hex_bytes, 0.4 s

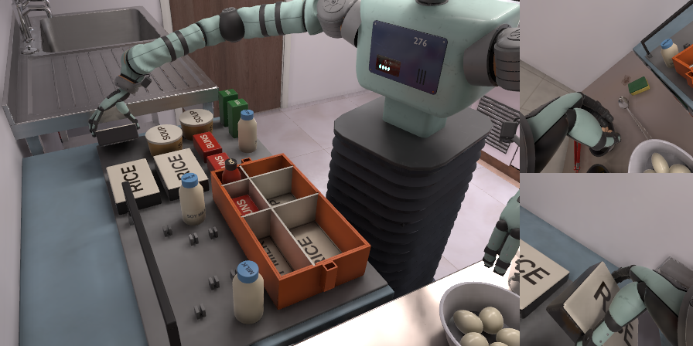R -393 554 960, 10 95 -30, -91 -3 -42, 81, tips 13 -18 99, 17 95 100, 3 94 102. L 318 398 365, 0 100 0, 71 0 71, 19, tips 13 -23 105, 18 -55 105, 3 -56 105. Base. Camera 649, 0 59 81, 100 0 0

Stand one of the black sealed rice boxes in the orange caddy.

7E38106C380D98280D0007F27F38008008008008017EC806800800800800800800C22800800800800800800800800800800800800
